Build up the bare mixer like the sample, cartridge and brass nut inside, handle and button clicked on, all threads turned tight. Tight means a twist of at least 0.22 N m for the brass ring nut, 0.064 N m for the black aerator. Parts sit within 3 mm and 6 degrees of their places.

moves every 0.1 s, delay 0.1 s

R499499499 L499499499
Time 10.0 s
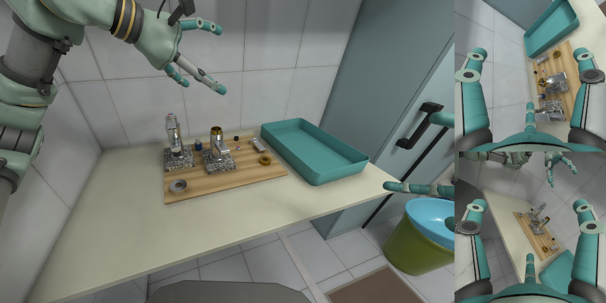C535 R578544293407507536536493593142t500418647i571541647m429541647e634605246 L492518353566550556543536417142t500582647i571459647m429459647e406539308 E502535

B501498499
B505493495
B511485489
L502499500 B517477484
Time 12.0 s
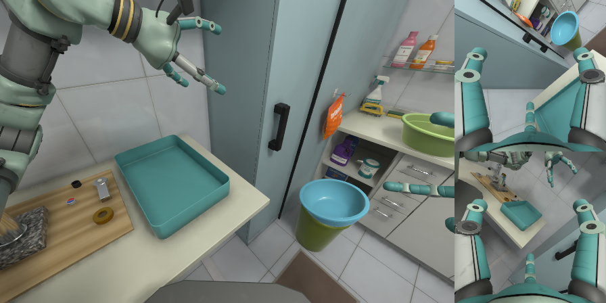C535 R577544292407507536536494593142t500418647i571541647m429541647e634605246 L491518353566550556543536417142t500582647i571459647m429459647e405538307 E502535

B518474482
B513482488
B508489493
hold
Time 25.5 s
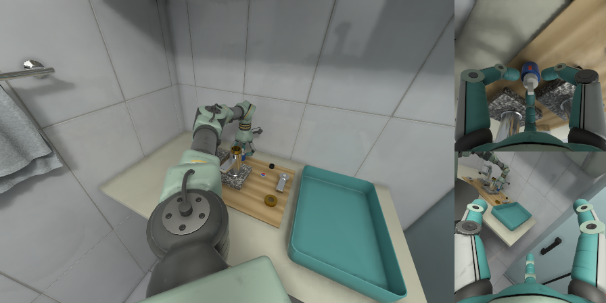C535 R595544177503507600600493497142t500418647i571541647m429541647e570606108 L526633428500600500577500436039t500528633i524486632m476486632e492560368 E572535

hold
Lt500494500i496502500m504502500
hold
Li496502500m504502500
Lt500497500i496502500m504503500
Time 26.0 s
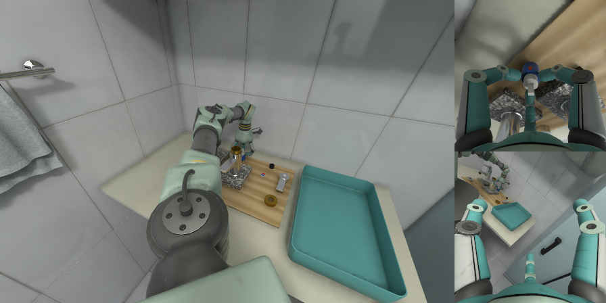C535 R595544177503507600600493497142t500418647i571541647m429541647e570606108 L526633428500600500577500436032t500523633i521488633m479488632e492560368 E572535

Lt500498500i496502500m504503500
Lt500497500i496503500m504502500
Lt500497500i496503500m504502500
Lt500496500i496503500m504502500
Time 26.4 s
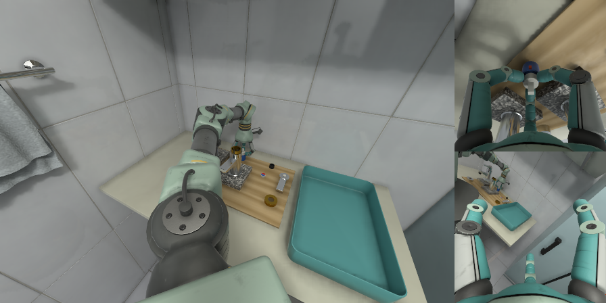C535 R595544177503507600600493497142t500418647i571541647m429541647e570606108 L526633428500600500577500436023t500520633i517490633m483490632e492560368 E572535

Lt500501500i498501500m499500500
Lt500495496i492504494m508505494
Lt500489492i485508488m516509488
Lt500488492i485509488m517509488
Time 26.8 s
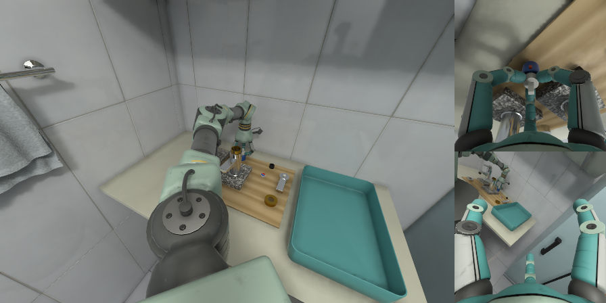C535 R595544177503507600600493497142t500418647i571541647m429541647e570606108 L526633428500600500577500436019t500519632i514492632m485491632e492560368 E572535

L501494498t500490494i487508490m514508490
L501486497
L501473497
L500460497
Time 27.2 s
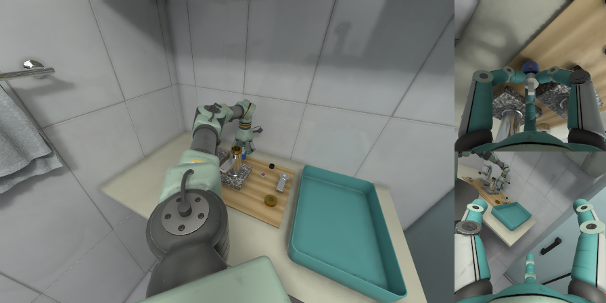C535 R595544177503507600600493497142t500418647i571541647m429541647e570606108 L526631428500600500577500436018t500518632i514492631m485491632e491559368 E572535

L500448497500497500500t500489493i485508489m515509489
L500440495500492500500t500488492i483509487m517510487
L499444490500479500500t500486491i482510485m518511485
L496455484500462500500i481511484m519511484
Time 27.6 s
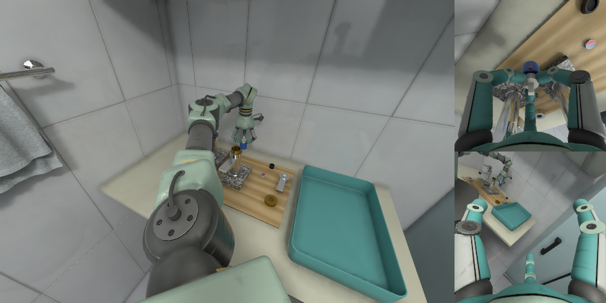C535 R595544177503507600600493497142t500418647i571541647m429541647e570606108 L525610427501600500583500444018t500518632i514492631m485491631e487553367 E572535

L494469479500448500500
L494479478500442500500
L494484478499441500500
L494486478499440500500
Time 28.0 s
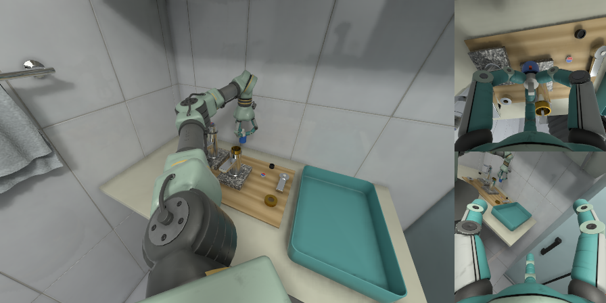C535 R595544177503507600600493497142t500418647i571541647m429541647e570606108 L523601421501600501600499500018t500518632i514492631m485491631e480553367 E572535

L494486478499440500500
L494485478499440500500
L494485478499441500500
L494485478499441500500
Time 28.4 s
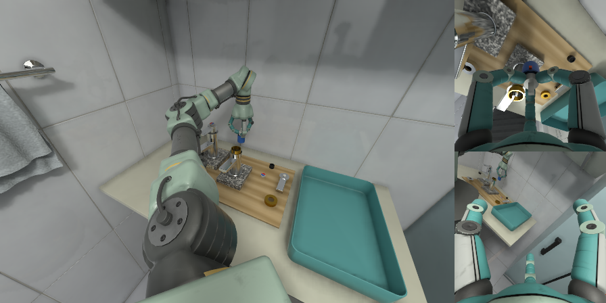C535 R595544177503507600600493497142t500418647i571541647m429541647e570606108 L520596413501600501574499568018t500518632i514492631m485491631e473556365 E572535

L495486478499441501500
L495486479500440500500
L495486479500440500500
L494486478499441500500
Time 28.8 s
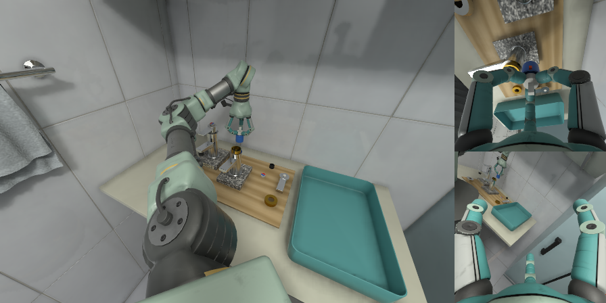C535 R595544177503507600600493497142t500418647i571541647m429541647e570606108 L518591406501600501508499600018t500518632i514492631m485491631e469558364 E572535

L494485478499441500500
L494486478499441500500
Re502499500 L495488480499441500500e485494495
L495492482499441500500e486492493
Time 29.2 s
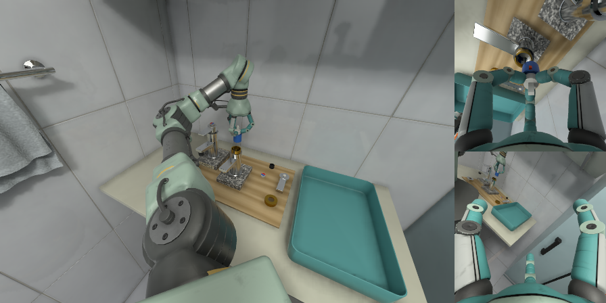C535 R595544177503507600600493497142t500418647i571541647m429541647e570606108 L515586398501600501439500579018t500518632i514492631m485491631e464559363 E572535

L497498487499443500500e486494493
L499506492500448500500e488498495
L501512496500458500500e490500496
L501512499500469500500e492501496
